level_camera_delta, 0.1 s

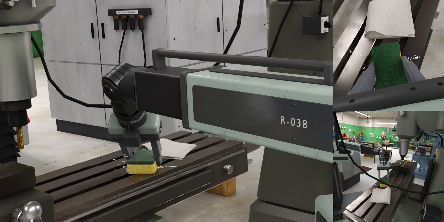R -75 388 1267, 10 82 57, 98 1 -18, 57. Camera 1397, -1 21 98, 100 6 0

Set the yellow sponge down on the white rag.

R500501507499500500499
